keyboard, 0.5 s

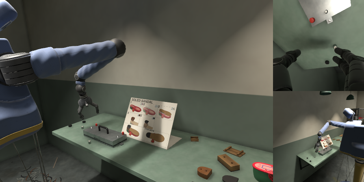R -442 487 1575, 5 93 37, -94 16 -29, 107, tips 0 -69 177, 15 61 178, -15 59 178. Base. Camera 620, -2 20 98, 100 8 0

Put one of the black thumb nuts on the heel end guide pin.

> a39 f3 w59 i4 q31 l14 x36 thumb 0 14 0 index 0 -18 0 middle 0 -18 0
